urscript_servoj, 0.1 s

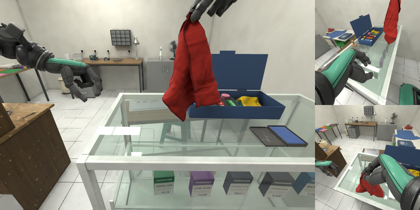R joints 126 42 -75 83 -77 77 -117, 514 -85 396, 0 62 -79, 100 -1 0, 0, tips 14 34 125, 24 47 125, 6 47 124, -10 43 56, -22 42 51. L joints 106 57 -84 75 136 -75 -18, 531 204 192, -27 -44 -86, -69 71 -15, 26, tips 15 -26 124, 24 -67 125, 7 -67 125, -10 -40 66, -21 -39 59. Torso joints 288. Base. Head 0 23. Camera 130 0 366, 89 0 -46, 0 -100 0
servoj([2.2075, 0.7417, -1.3146, 1.4447, -1.3367, 1.3468, -2.0448]) # right
rq_move(255) # right
set_thumb([0.014, 0.034, 0.125]) # right
set_index([0.024, 0.047, 0.125]) # right
set_middle([0.006, 0.047, 0.124]) # right
set_ring([-0.010, 0.043, 0.056]) # right
set_little([-0.022, 0.042, 0.051]) # right
servoj([1.8516, 0.9869, -1.4676, 1.3169, 2.3671, -1.3068, -0.3063]) # left
rq_move(185) # left
set_thumb([0.015, -0.026, 0.124]) # left
set_index([0.024, -0.067, 0.125]) # left
set_middle([0.007, -0.067, 0.125]) # left
set_ring([-0.010, -0.040, 0.066]) # left
set_little([-0.021, -0.039, 0.059]) # left
set_torso([0.288])
set_base([0.000, 0.000, 0.0000])
set_head([-0.0016, 0.4017])

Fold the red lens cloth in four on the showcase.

servoj([2.2093, 0.7423, -1.3171, 1.4489, -1.3427, 1.3462, -2.0340]) # right
set_thumb([0.016, 0.048, 0.121]) # right
set_index([0.022, 0.042, 0.123]) # right
set_middle([0.005, 0.044, 0.123]) # right
set_ring([-0.010, 0.044, 0.056]) # right
servoj([1.8448, 0.9975, -1.4656, 1.3364, 2.3734, -1.2841, -0.2846]) # left
rq_move(200) # left
set_thumb([0.016, -0.032, 0.123]) # left
set_index([0.023, -0.065, 0.125]) # left
set_middle([0.007, -0.065, 0.125]) # left
